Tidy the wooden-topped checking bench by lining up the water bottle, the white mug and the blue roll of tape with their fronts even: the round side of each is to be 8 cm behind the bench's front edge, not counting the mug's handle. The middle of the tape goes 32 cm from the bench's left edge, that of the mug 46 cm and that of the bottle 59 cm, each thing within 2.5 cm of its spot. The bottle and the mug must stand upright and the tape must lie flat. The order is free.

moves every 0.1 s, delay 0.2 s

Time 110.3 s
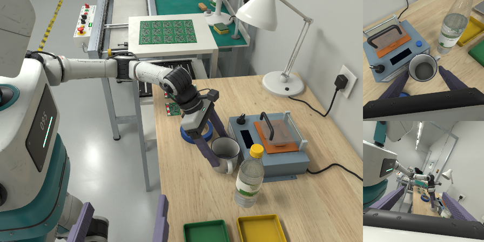C542 R480612324507507600597476495128e424663252 L537674403550585480464500407101e458640471

hold
hold
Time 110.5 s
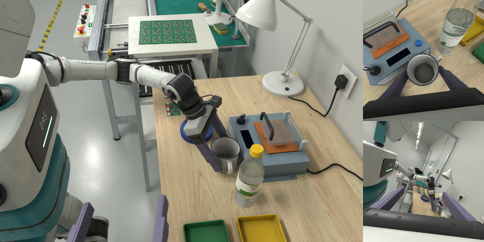C542 R480612324507507600597476495128e424663252 L539677403550585480464500407101e458641470

L500500500
L500500500500500500466
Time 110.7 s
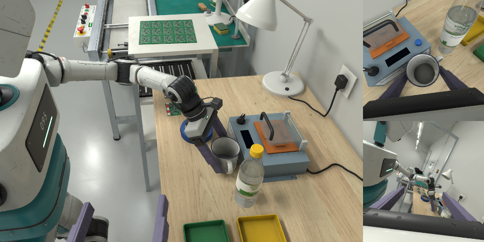C542 R480612324507507600597476495128e424663252 L539677403550584480464500407101e458641470

hold
hold
hold
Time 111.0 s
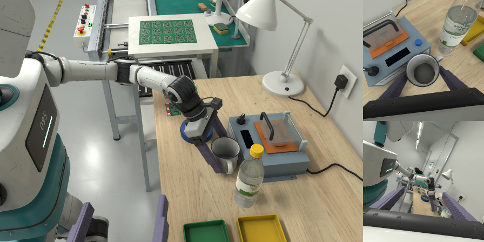C542 R480612324507507600597476495128e424663252 L539677403550585480463500407101e458641470

hold
hold
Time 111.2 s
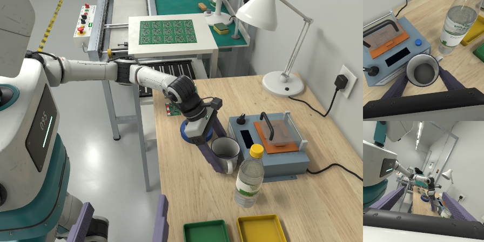C542 R480612324507507600597476495128e424663252 L539677403550584480463500407082e458641470

L500499500
L499494500
L498488500
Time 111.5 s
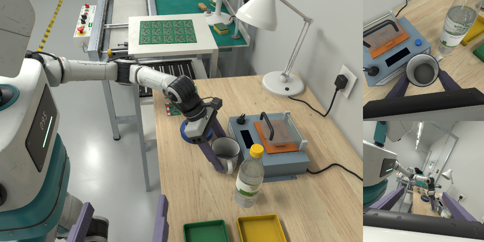C542 R480612324507507600597476495128e424663252 L539677403550585480463500407081e458641470

L497485500
L497486500
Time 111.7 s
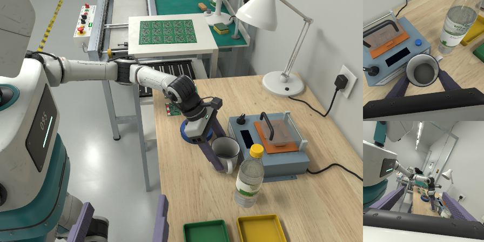C542 R480612324507507600597476495128e424663252 L538675403550585480463500407081e458640470

L499491500
hold
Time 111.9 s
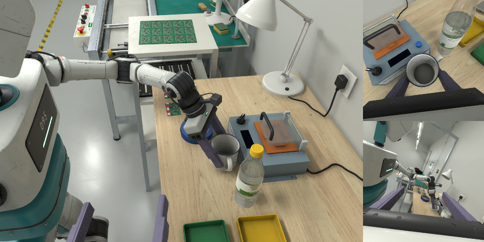C542 R480612324507507600597476495128e424663252 L537671403550585480463500407081e459639471

hold
hold
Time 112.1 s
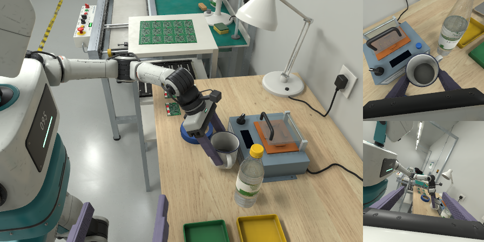C542 R480612324507507600597476495128e424663252 L537671403550585480464500407081e459639470

L494499499
L488499500
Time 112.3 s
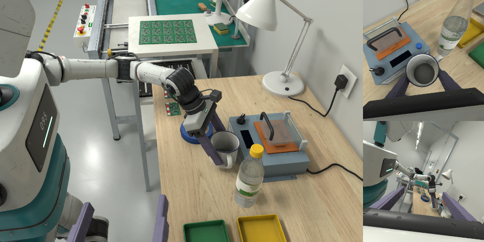C542 R480612324507507600597476495128e424663252 L537671403550585480464500407081e459639470

L478498500
L470499500
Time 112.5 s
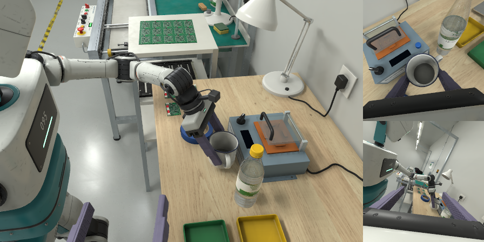C542 R480612324507507600597476495128e424663252 L535671402550584480463500407081e458639472

L466503500
L468507500
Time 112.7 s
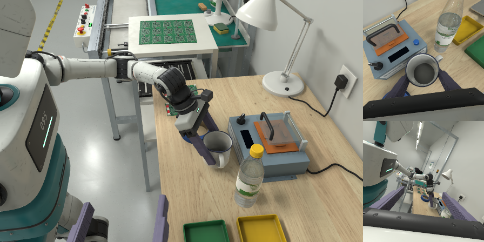C542 R480612324507507600597476495128e424663252 L526670402550584480464500407081e456640474

L479511500
L491514500
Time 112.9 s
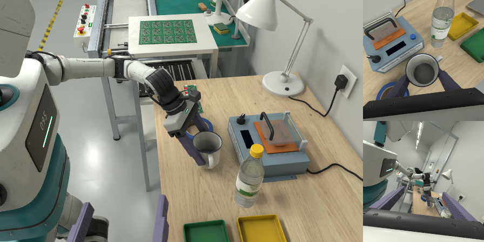C542 R480612324507507600597476495128e424663252 L520672402550584480464500407081e453641477

L497512500
L499509500
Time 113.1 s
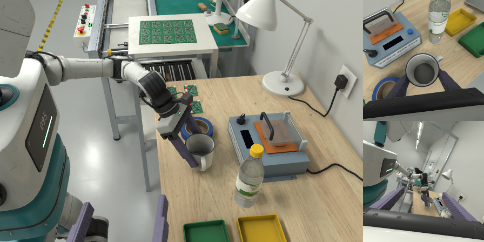C542 R480612324507507600597476495128e424663252 L519675402550585480463500407081e452643478

hold
hold
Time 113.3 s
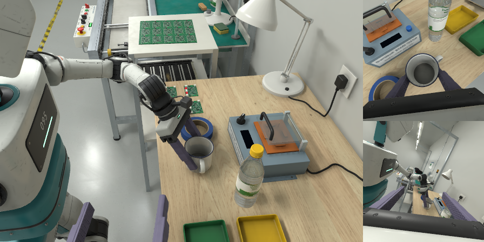C542 R480612324507507600597476495128e424663252 L519677402550585480463500407081e451644478

L500500500
hold
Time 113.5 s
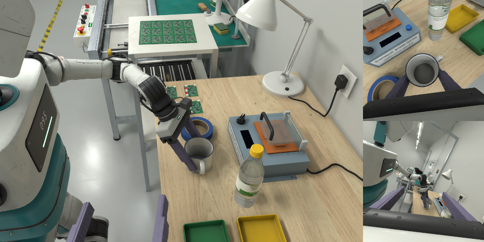C542 R480612324507507600597476495128e424663252 L519677402550585480463500407081e451644478

L500500500500500500521
hold
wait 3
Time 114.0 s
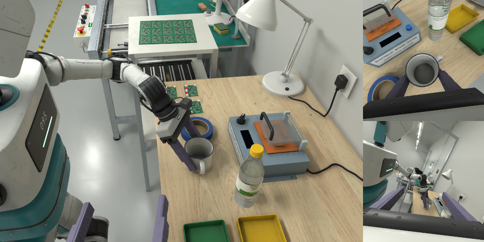C542 R480612324507507600597476495128e424663252 L519677402550585480463500407098e451644478

L497496501
L495490502
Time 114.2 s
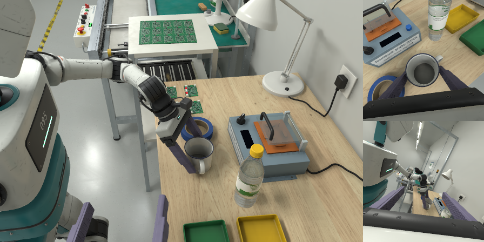C542 R480612324507507600597476495128e424663252 L519677402550585480463500407102e451644478

L492482504
L488475505
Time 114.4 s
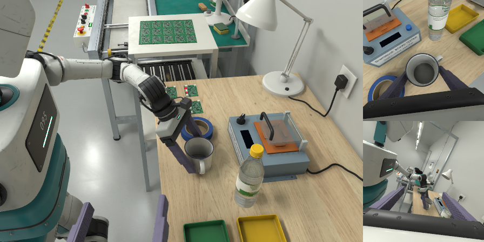C542 R480612324507507600597476495128e424663252 L517675403550584480463500407102e451643479

L485467506500501500500
L485461504500502500503
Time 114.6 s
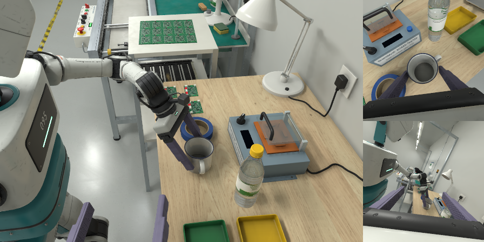C542 R480612324507507600597476495128e424663252 L516671404550584480464500407102e451641480

L495462494500505499500
L509467483499507499505
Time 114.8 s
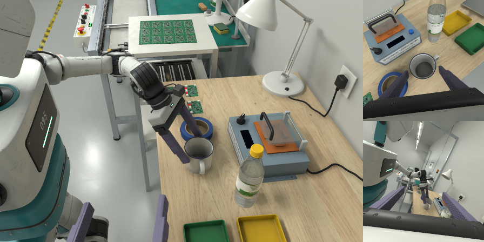C542 R480612324507507600597476495128e424663252 L512663405550584480463500407102e452637481

L524478474499508499500
L533489469499509499503
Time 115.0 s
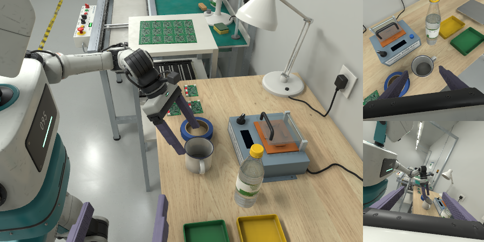C542 R480612324507507600597476495128e424663252 L513653402550583476457500410107e455633478

L536494467499509498500
L536494468499508497500
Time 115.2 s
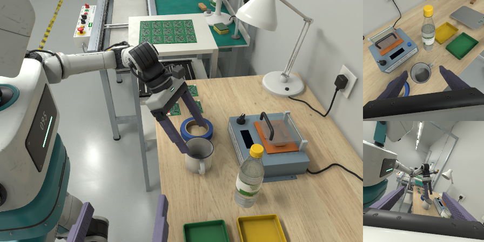C542 R480612324507507600597476495128e424663252 L520650395548583472451499413110e460631472

L533494471499507497500
L528496475499506498500
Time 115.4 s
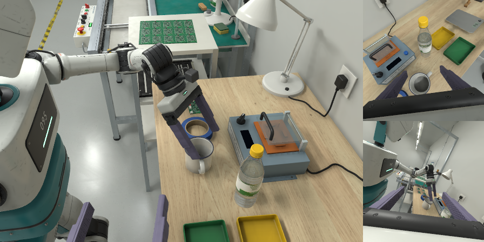C542 R480612324507507600597476495128e424663252 L526649389547583470447499415110e464630466

L520497482499504498500
L513498489
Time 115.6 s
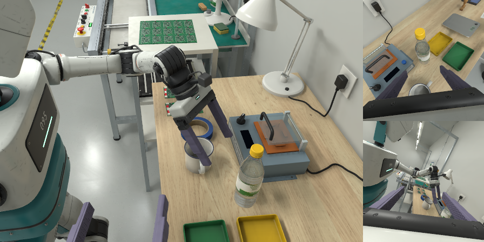C542 R480612324507507600597476495128e424663252 L534648382546582466441500419110e467628460

hold
L502500499
